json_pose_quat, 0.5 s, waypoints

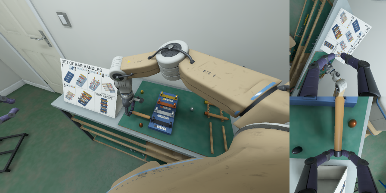R 443 -113 870, -3 -3 -100, -70 72 0, 17, tips 0 -17 145, 0 16 146. L 463 274 1130, 55 -51 -67, 77 0 64, 14, tips 0 16 146, 0 -15 147. Base. Head -26 49. Camera 90 -31 1411, 59 -29 -75, -44 -90 0
{"right": {"position": [0.443, -0.113, 0.870], "rotation": [0.023, 0.376, -0.926, 0.010], "gripper": 0.017, "thumb": [0.000, -0.017, 0.145], "index": [0.000, 0.016, 0.146]}, "left": {"position": [0.463, 0.274, 1.130], "rotation": [0.405, 0.705, 0.579, 0.056], "gripper": 0.014, "thumb": [0.000, 0.016, 0.146], "index": [0.000, -0.015, 0.147]}, "base": [0.000, 0.000, 0.000], "head": [-0.452, 0.850]}

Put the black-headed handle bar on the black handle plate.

{"right": {"position": [0.398, -0.157, 0.871], "rotation": [0.024, 0.377, -0.926, 0.009], "gripper": 0.002, "thumb": [0.000, 0.013, 0.129], "index": [0.000, -0.024, 0.120]}, "left": {"position": [0.462, 0.273, 1.130], "rotation": [0.405, 0.706, 0.579, 0.056]}}
